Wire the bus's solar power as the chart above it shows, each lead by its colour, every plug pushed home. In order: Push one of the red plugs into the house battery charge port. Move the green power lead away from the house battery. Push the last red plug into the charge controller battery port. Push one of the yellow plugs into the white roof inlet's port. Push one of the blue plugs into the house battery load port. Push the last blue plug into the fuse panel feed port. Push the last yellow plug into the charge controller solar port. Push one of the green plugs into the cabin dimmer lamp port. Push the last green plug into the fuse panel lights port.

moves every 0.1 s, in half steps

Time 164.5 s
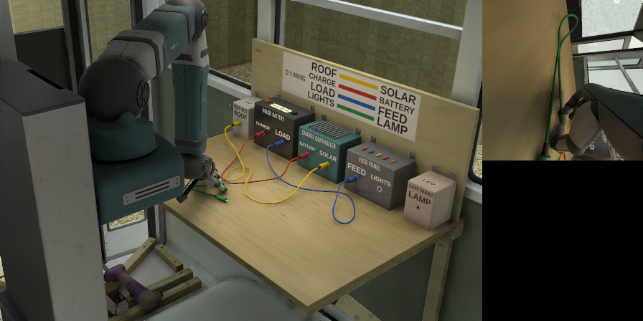C527 R486704622559574533463488592011t515526606i518562608m506544574e468577576

Rt503504500i501494499
Rt503504500i501495500
Rt502504500i500495500
R498502502494498501500t502500500i500499499
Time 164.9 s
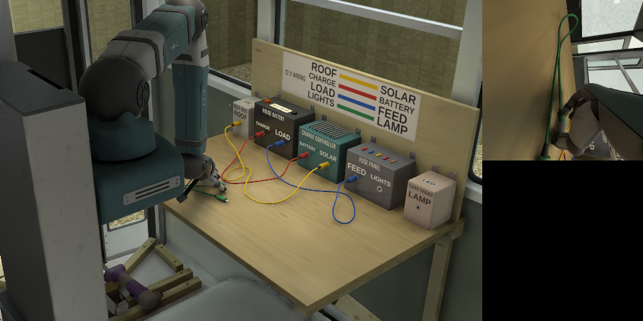C527 R486704622559574533463488592005t515530606i519557608m506544574e468577576

R500504502486498501500t502502499i500498498m500500499
R500504502484496499500t502504498i501496497m500500497
R500502500485494497500
R498502498489496498500m500500497
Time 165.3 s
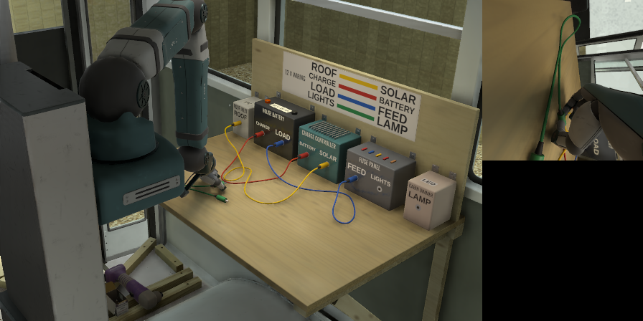C527 R486704622558576528461497592003t516532606i519557607m506544572e468574575

R500502500496498499500m500500497
Rm500500497
hold
Rt500502498i500496498m500500498
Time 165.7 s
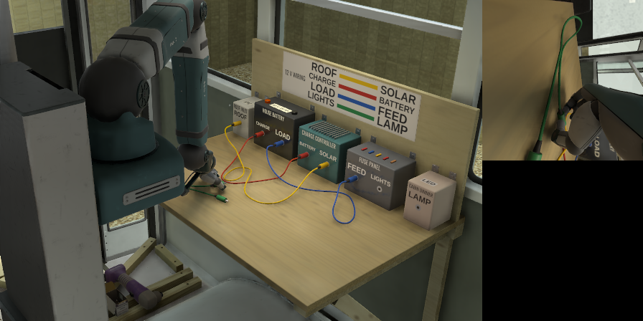C527 R486704622559576526459500591003t517532607i519557607m507544568e468573575

R500504500497504505500t500501499i500499499m500500501
R500502500496508509500t500499500i500501500
R500502498495506507500t500497501i500502500
hold
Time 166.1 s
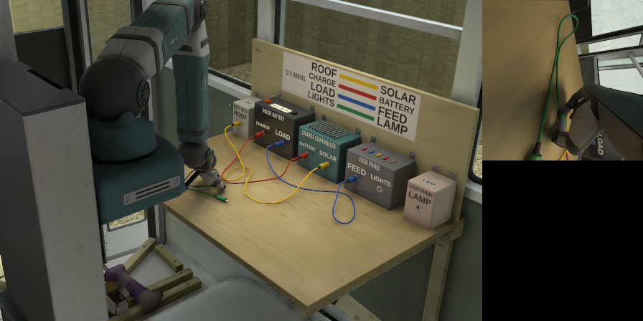C527 R486704622556580523462500593004t516532607i518558607m507544569e468572575

Rt501498500
R500502500500500500500t501499500i500501501
Rt501499500i500501501
Rt501505500i500497501m500500505
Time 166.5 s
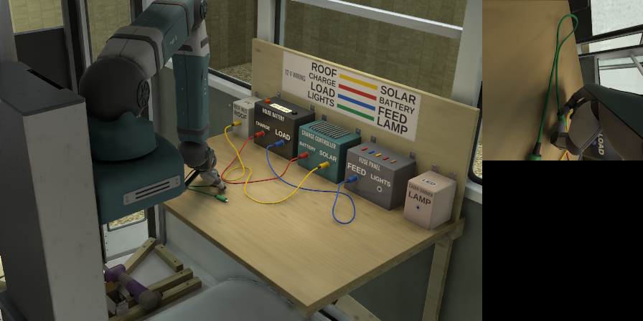C527 R486704622556580523462500593006t517530606i519559607m507544569e468572575

Ri500496501
hold
Rt501502498i500498498
Rt502509495i502492495m500500498
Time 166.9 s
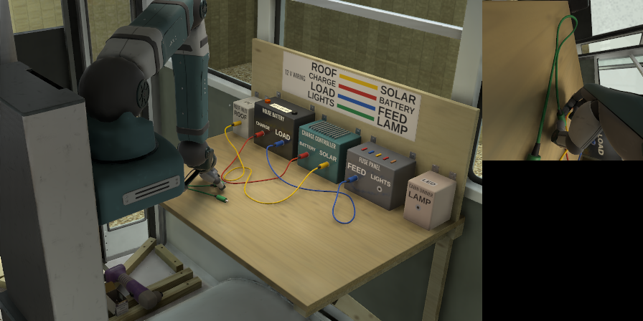C527 R486704622556580523462500593003t517532607i518557608m507544574e468572575

Rt503515491i503487491m500500497
Rt502516491i503486491m500500497
Rt502517491i503484491m500500497
Rm500500497
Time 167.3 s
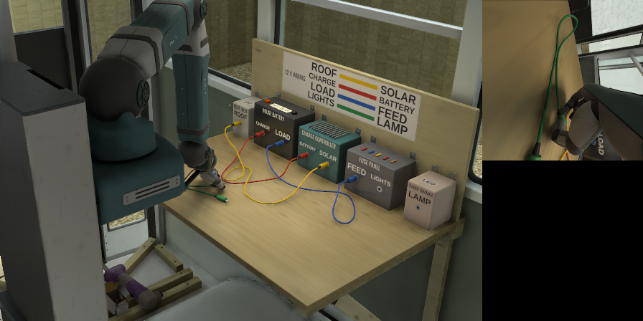C527 R486704622556580523462500593002t517533606i519558607m507544571e468572575

R502498498m500500497
R502492498
R502484500t502515491i503485491m500500497
R504478499t502511494i502489494m500500497
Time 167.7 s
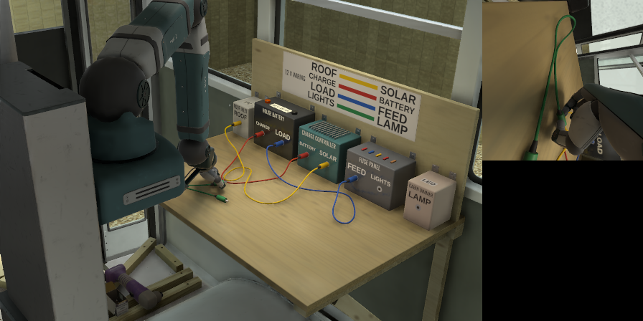C527 R486702622556580522462500593002t517533607i519557608m507544567e468570575

R507474497500502500500t501508496i501492496m500500497
R509476496m500500497
R509482496500502500500i502492495
R506490497m500501498
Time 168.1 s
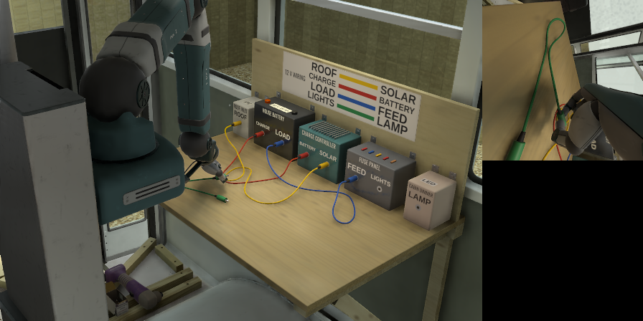C527 R488697621556580522464500593003t517533607i518557608m507544564e469566573

R504496499
R502498500
hold
hold
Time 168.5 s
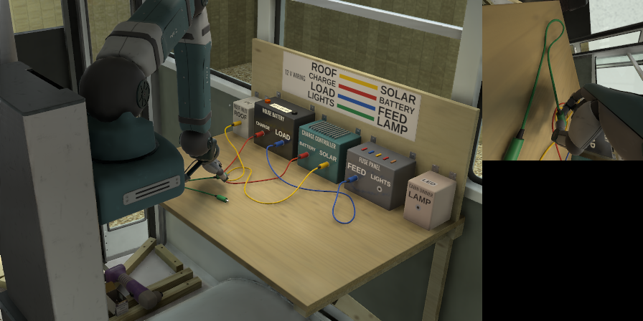C527 R488697621556580522464500593003t517533607i519557608m507545563e469565573

hold
R517488485497502496500
R537476469495502493500
R555470455490502490500
